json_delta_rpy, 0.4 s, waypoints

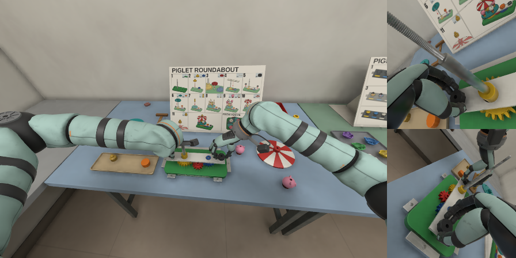R 548 -6 58, 0 0 -100, -5 100 0, 24, tips 13 21 105, 20 57 105, 5 57 105. L 534 183 58, 1 0 -100, -84 -54 0, 24, tips 13 -21 105, 20 -57 106, 5 -58 105. Base. Head 11 26. Camera 230 18 469, 73 17 -67, 18 -98 -5

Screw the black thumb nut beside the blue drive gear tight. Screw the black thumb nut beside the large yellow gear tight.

{"right": {"position": {"x": 0.1, "y": 0.2, "z": -0.7}, "rotation": {"roll": -0.6, "pitch": 0.0, "yaw": -28.9}, "grip": 0.07, "thumb": {"thumb_x": 0.8, "thumb_y": 12.2, "thumb_z": -3.5}, "index": {"index_x": -1.0, "index_y": -5.9, "index_z": -1.5}, "middle": {"middle_x": 0.0, "middle_y": -5.0, "middle_z": -2.0}}, "left": {"position": {"x": -0.2, "y": -0.2, "z": 0.0}, "rotation": {"roll": 0.0, "pitch": 0.2, "yaw": -28.6}, "grip": 0.07, "thumb": {"thumb_x": 0.3, "thumb_y": -11.7, "thumb_z": -2.8}, "index": {"index_x": -0.8, "index_y": 5.9, "index_z": -1.3}, "middle": {"middle_x": 0.0, "middle_y": 4.4, "middle_z": -1.3}}}
